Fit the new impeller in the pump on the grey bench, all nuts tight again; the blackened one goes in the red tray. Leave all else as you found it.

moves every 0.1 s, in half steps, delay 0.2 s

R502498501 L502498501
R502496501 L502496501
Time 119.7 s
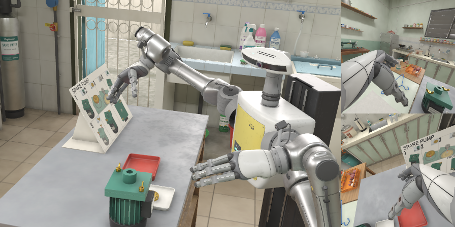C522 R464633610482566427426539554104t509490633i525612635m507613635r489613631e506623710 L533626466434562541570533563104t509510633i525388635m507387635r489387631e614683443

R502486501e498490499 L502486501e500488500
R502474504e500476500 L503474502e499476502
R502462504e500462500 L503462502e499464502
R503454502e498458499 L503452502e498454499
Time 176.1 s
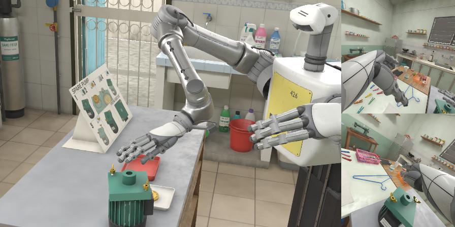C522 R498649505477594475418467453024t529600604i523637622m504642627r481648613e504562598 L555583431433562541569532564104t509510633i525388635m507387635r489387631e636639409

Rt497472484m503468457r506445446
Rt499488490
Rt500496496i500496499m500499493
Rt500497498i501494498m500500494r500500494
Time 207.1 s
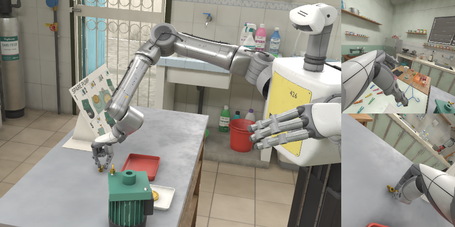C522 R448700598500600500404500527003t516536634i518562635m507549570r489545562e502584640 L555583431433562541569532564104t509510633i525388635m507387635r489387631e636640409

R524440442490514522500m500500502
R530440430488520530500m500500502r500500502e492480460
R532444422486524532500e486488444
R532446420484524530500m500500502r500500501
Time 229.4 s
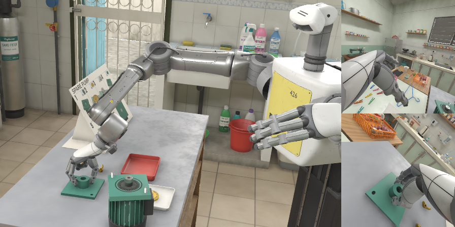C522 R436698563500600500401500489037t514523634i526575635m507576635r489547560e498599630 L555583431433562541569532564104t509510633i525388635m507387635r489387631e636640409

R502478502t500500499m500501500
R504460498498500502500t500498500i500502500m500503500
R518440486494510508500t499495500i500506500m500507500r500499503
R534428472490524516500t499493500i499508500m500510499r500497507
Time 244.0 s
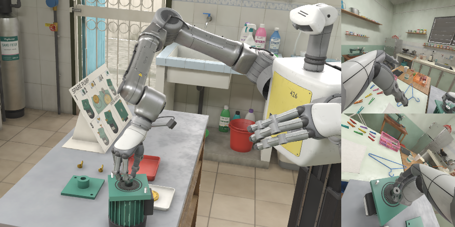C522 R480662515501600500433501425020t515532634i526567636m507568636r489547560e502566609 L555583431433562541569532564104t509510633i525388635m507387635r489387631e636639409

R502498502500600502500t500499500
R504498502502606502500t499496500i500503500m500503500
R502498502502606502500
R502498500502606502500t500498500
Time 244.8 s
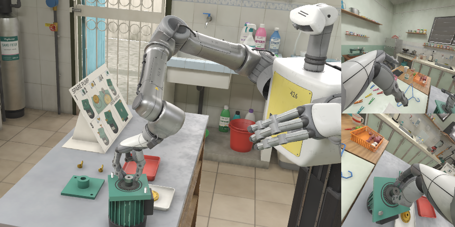C522 R479661516500600500418500557027t515529634i526573636m507572636r489545564e506570578 L555583431433562540569532564104t509510633i525388635m507387635r489387631e636639409

R502498500500606500500i500499499r500499504
R502500502500604498500
R502500502500604498500r500500501
R502500502500604500500r500500501
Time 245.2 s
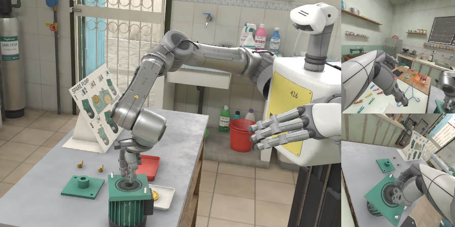C522 R480661515500600500480500598027t515529634i526572635m507572636r489544570e509581566 L555583431433562540569532564104t509510633i525388635m507387635r489387631e636639409

R502500502500604500500
R502500504498604500500
R504500504498606500500r500500501
R502500504498606500500
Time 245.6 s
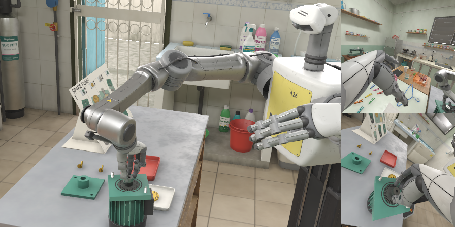C522 R480661515500600500553500585027t515529634i526572635m507572636r489544570e509594563 L555583431433562540569532564104t509510633i525388635m507387635r489387631e636639409

R502500504498604500500
R502500504498604500500
R502500504498606498500
R502498504496590498500e466504588
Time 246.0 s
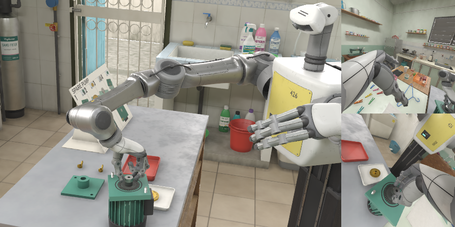C522 R480662515499600501597501525027t515529634i526572635m507572636r489544571e503601573 L555583431433562541569532564104t509510633i525388635m507387635r489387631e636639409

R502496504496552498500
hold
R502496500
hold
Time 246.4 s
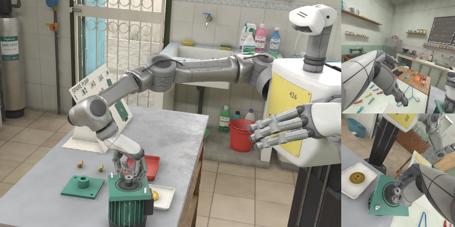C522 R480662516500600501599500483027t515529634i526572635m507572636r489544571e499601586 L555583432433562541569533564104t509510633i525388635m507387635r489387631e636639409

hold
R502498506500498500500t500501500m500499500
R502498504500494500500t501505500i500496500m500495500
R502498502500492500500m500495500
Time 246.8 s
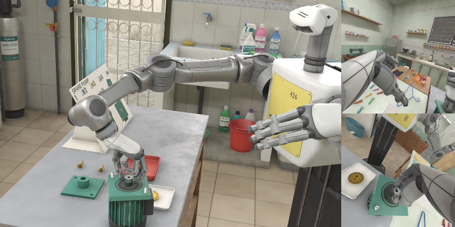C522 R480662516500600500599500484026t515529634i526572635m507572635r489544571e499601586 L555583431433562541569532564104t509510633i525388635m507387635r489387631e636639409

R502498502500490500500t501504500i500496500m500494500
R502498502500488500500t500499500i500496501m500499500
R502500502498478500500i500496500m500500499
R502500504498444502500t500503500i499499500m500497499
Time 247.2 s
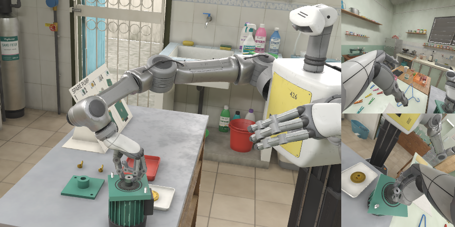C522 R479661515500600500599500490020t515532635i526568635m507568636r489544571e500601584 L555583431433562541569532564104t509510633i525388635m507387635r489387631e636639409

R502500504500410502500t501510497i499497498m500494498r500500499
R502498500502392502500t502516496i498494498m500490497r500500497
R504498500502388502500t502518494i499492497m499489495
R504496504502386502500t501517495r500500497
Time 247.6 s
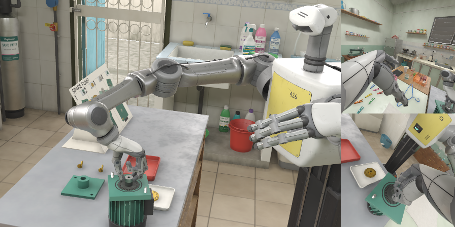C522 R479662515500600499593500536018t516533634i526567635m507568636r489544571e503601573 L555583431433562540569532564104t509510633i525388635m507387635r489387631e636639409

R504496504502386502500t501516495i498491497r500500497
R504496504502386502500t501517495i498492498m500490497r500500497
R504496504502388502500t501517495r500500497
R504496504502386502500t501518495i499493498m500491497r500501497
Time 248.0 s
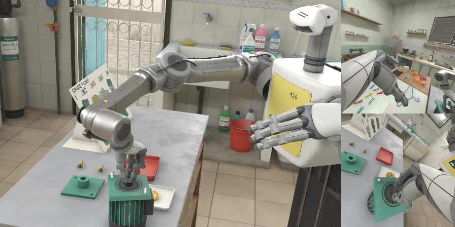C522 R479662515500600499527501596017t516533634i525566635m506566635r489544566e509590563 L555583431433562541569532564104t509510633i525388635m507387635r489387631e636639409

R502496504500386500500t501518494m500491496r500501497
R502496504500386500500t501518494r500501497e498430536
R502496506500388500500t501518494r500501498
R502496506500388500500t501518494r500501498
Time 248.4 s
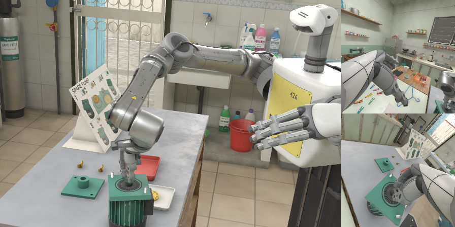C522 R479662515500600500448500585017t516533634i525565635m506566636r489545562e508575570 L555583431433562541569532564104t509510633i525388635m507387635r489387631e636639409

R502496504500386500500t500518495r500501499
R502496506498386500500t500518495
R502496506498388500500t500518495
R502496506498388500500t500518495e484486594
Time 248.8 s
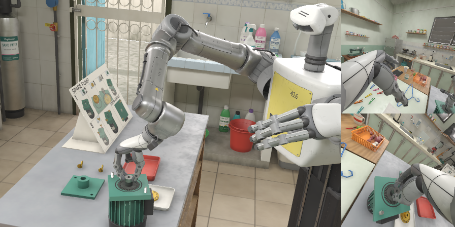C522 R479662515500600501402500520017t516533634i526565635m506566635r489546560e506565584 L555583431433562541569532564104t509510633i525388635m507387635r489387631e636639409

R502496506498390500500t500518494
R502496506498398500500t500518494
R502498506498408498500t500518494e488516572
R502496506498426498500t500517495
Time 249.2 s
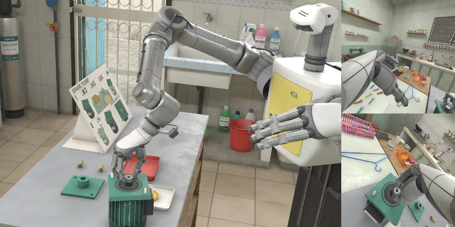C522 R480662515500600502416501445017t516534634i526566635m506567636r489546560e503564603 L555583431433562541569533564104t509510633i525388635m507387635r489387631e636639409

R500496504496460500500t499516495m500490496
Rt499516495
Rt499517495
Rt499517495
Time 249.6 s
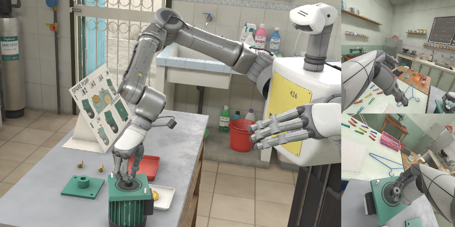C522 R480662515500600501440500420017t516534634i526566635m507567636r489546560e502566610 L555583431433562541569532564104t509510633i525388635m507387635r489387631e636639409

Rt499510497i499495498m500494497
R500496504498506500500t500502500i500499500m500499500
R502498504500522500500t500499500i500501500m500501500e502496486
R502498504500554500500e502496466
R502498502500584500500i500501500m500501500
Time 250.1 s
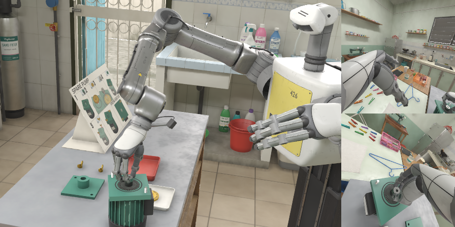C522 R479662515500600500437500423019t516532635i526567636m507567636r489546560e502566609 L555583431433562541569532564104t509510633i525388635m507387635r489387631e636639409

R502496502500598500500t500499500
R502496500500604502500t499497500i499503500m500503500
R502498502502606502500t499496500
R502498502502606502500t500498500i500502500
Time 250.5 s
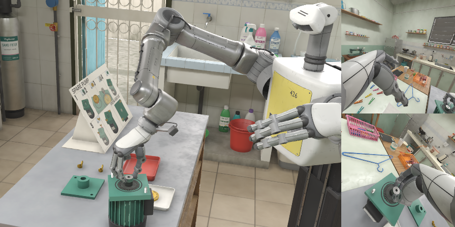C522 R479661516501600500404501472022t515531634i526569636m507569636r489546560e503564595 L555583431433562541569532564104t509510633i525388635m507387635r489387631e636639409

R504498502502606500500i500501500m500502500r500499502
R504500502502604500500t500501500r500499506e516538414
R504500502502604500500r500497507e520536418
R502498502502606500500r500498507
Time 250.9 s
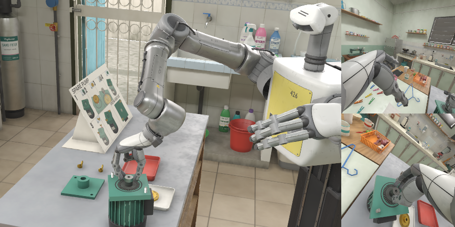C522 R479661516501600499411501546028t515528634i526572636m507572636r489546562e506569578 L555583431433562540569532564104t509510633i525388635m507387635r489387631e636639409

R502498500500606500500r500499505
R502500502500606500500
R502500502500606500500
R502500502500604500500
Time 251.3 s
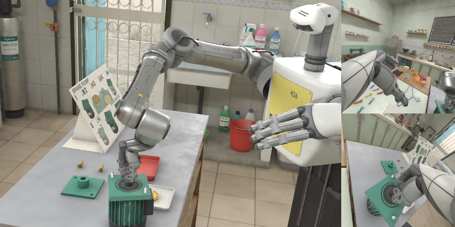C522 R480661515500600500459500591028t515529634i525572636m507573636r489543570e508576569 L555583431433562540569532564104t509510633i525388635m507387635r489387631e636639409

R502500504500604500500
R502500504500606500500r500500501
R502500504498606500500
R502500504498606500500
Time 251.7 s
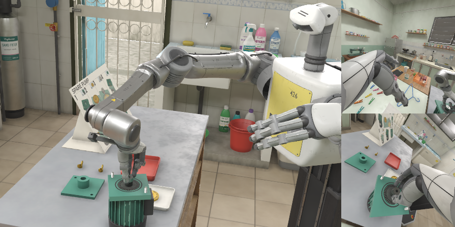C522 R479661515500600500543500590028t515529634i525572636m507573636r489543571e509594563 L555583431433562540569532564104t509510633i525388635m507387635r489387631e636639409

R502500506498606500500
R502500506498604498500
R502500504498606498500
R502498504498596498500e468502592
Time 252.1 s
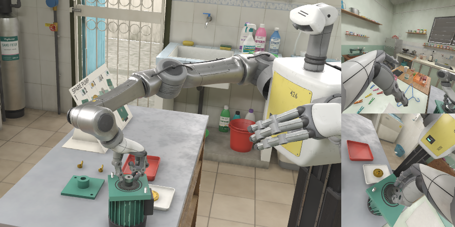C522 R479661515499600501593501536028t515529634i525572636m507573636r489543572e504601572 L555583431433562541569532564104t509510633i525388635m507387635r489387631e636639409

R502496504496560498500
hold
hold
hold
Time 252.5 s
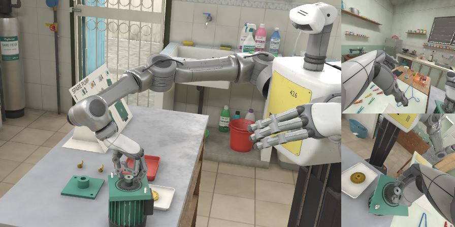C522 R479662516500600501598500482028t515529634i525572636m507573636r489543572e499600586 L555583432433562540569533564104t509510633i525388635m507387635r489387631e636640410

hold
Rt500501500i500498500m500498500
R502498504500498500500t501505500i500495500m500495499
R504498504500496502500t501506500i500494500m500493499
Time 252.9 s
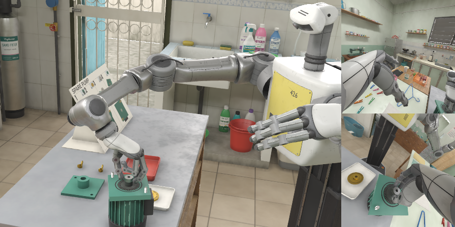C522 R479661515500600500598500482028t515529634i525572636m507573636r489543572e499601586 L555583431433562541569532564104t509510633i525388635m507387635r489387631e636639410

R504498502500492502500t501505500i500494500m500494500
R502496502500490500500t500500499i500493500m500500499
R502498502500488500500t501506499i500497499m500498499r500500499
R502498504500478500500t501513496i499495497m500495497r500500497
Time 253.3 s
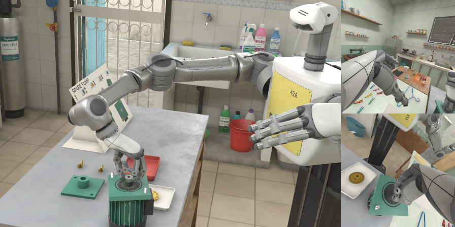C522 R480661515500600500599500486019t515532635i526567636m507568636r489543572e499600585 L555583431433562541569532564104t509510633i525388635m507387635r489387631e636639410

R502498504500444500500t501515496i498494497m500494498
R502498502500410500500t501513496r500500497
R504498502502392502500t501514496i499492497m499493497r500500497
R504498502502386502500t501515495i499491497m499492497r500500497
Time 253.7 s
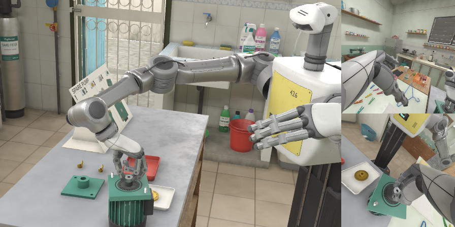C522 R479662515500600499599500516018t516534634i526567636m507568635r489543569e503600573 L555583432433562540569532564104t509510633i525388635m507387635r489387631e636639410

R504496504502386502500t501517495i498490497m500492497r500500497
R504496504502386502500t501517495r500501497
R504496504502386502500t501517494r500501497
R504496504502386502500t501518494i499491497r500501497
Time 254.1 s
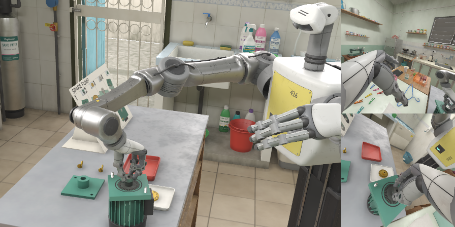C522 R479661515500600499556500583017t516534634i526566635m507567635r489544565e509593563 L555583431433562541569532564104t509510633i525388635m507387635r489387631e636639410

R502496504500388500500t501518494
R502496506500386500500t501518495r500501498
R502496506500386500500t501518495r500502499
R502496504500388502500t502518495e498436544
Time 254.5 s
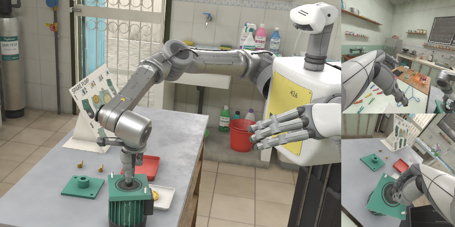C522 R479661515501600500477500597017t516533634i526566635m507567635r489545561e508578567 L555583431433562541569532564104t509510633i525388635m507387635r489387631e636639410

R502496504500388500500t502518495i498492498
R502496506500386500500t502518495
R502498506498386500500t502519494
R502498506498388500500t502519494
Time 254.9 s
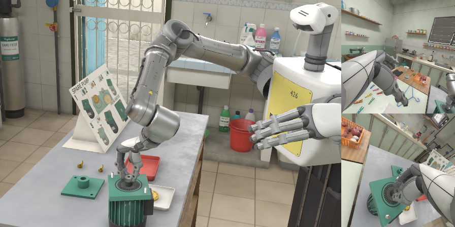C522 R479661515500600501413500549017t516533634i526565636m507567635r489547560e507566579 L555583431433562541569532564104t509510633i525388635m507387635r489387631e636639409

R502498506498386500500t502518494
R502498506498388500500t502518495e484500598
R502498506498398498500t502518495
R502498506498410498500t502518495e490514570
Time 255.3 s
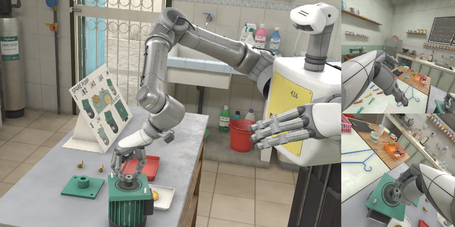C522 R480661515500600501405500470017t516533634i526566636m507567635r489547560e504563598 L555583431433562541569533564104t509510633i525388635m507387635r489387631e636639409

R500498506498428498500t501517494
R500498504496460500500t501517494i498490496
Rt501517494
Rt501518495i498491497
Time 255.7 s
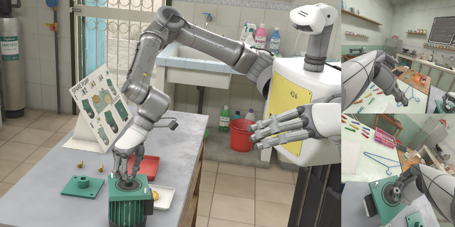C522 R480661515500600502438501422017t516534634i526566636m507567635r489547560e502566609 L555583431433562541569532564104t509510633i525388635m507387635r489387631e636639409

Rt501517495
Rt501511497i499494498m500496498
R500498504498506498500t500502500i500499500m500499500
R502498506500522498500t500499500i500501500m500501500e500498488
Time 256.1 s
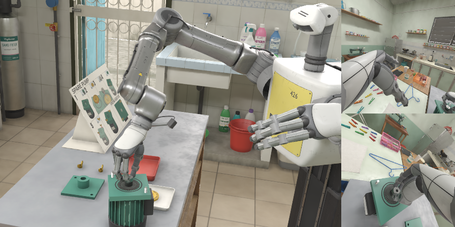C522 R480661515499600501439500420017t516533634i526566636m507567635r489547560e502566610 L555583431433562541569532564104t509510633i525388635m507387635r489387631e636639409

R502498504500554500500e502496466
R502498502500584500500t500499500m500501500
R502498502500600500500i500500499
R504496500500604502500t500497500i500502500m500503500
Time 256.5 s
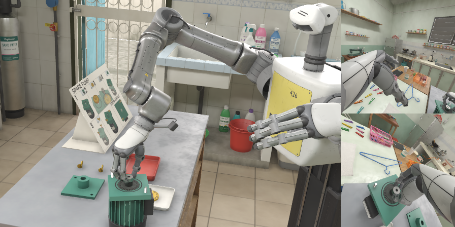C522 R479661516501600500416501446021t515531634i526569636m507569635r489547560e502565604 L555583432433562540569532564104t509510633i525388635m507387635r489387631e636640409

R502498502502606502500t500497499i500503500
R502498502502608502500
R502500502502606500500t500500499i500502500r500499502
R504500502502606500500t500501500r500498505e516538412
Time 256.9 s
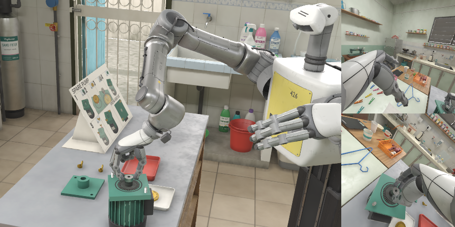C522 R479661516500600499402501520027t515528634i526571636m507572635r489547560e505566586 L555583431433562540569532564104t509510633i525388635m507387635r489387631e636639409

R504500502502606500500r500497507e520536416
R504498502502606500500t500501501r500499505
R502498500500606500500
R502500502500606500500r500500501
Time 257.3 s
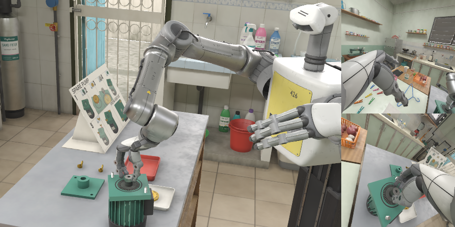C522 R479661516500600500443500582027t515529634i526572636m507572635r489544567e508573571 L555583431433562540569532564104t509510633i525388635m507387635r489387631e636639409

R502502504500606500500r500500501
R502502504500606500500r500499502
R502500502500606500500
R504500502498606500500
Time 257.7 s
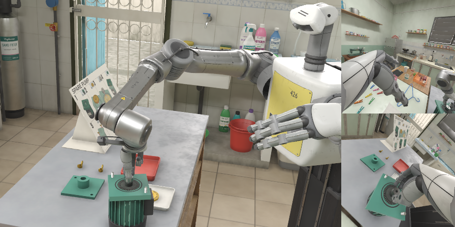C522 R479661515500600500516500599027t515529635i526572636m507572635r489544569e509587564 L555583431433562540569532564104t509510633i525388635m507387635r489387631e636639409

R504500504498606500500r500500501
R502500506498606500500r500500501
R500500506498608500500r500500501
R502500506498606498500
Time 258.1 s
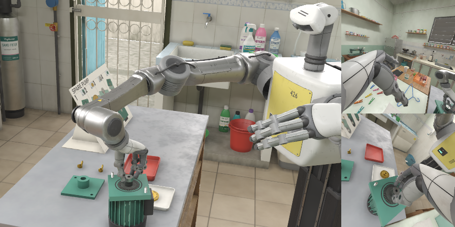C522 R480661515499600500580500560027t515529635i526572636m507572635r489543570e507598566 L555583431433562541569532564104t509510633i525388635m507387635r489387631e636639409

R502500504498606498500
R502498504498598498500e468502596
R502496504496562498500
hold
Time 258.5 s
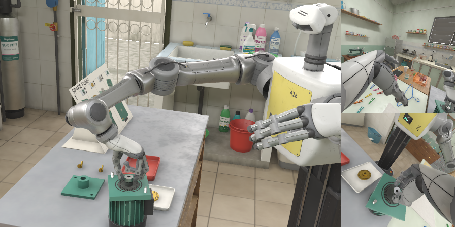C522 R479661515499600502599501490027t515529635i526572636m507572635r489543571e500600583 L555583431433562541569532564104t509510633i525388635m507387635r489387631e636639409

hold
hold
hold
Rt500501500i499498500
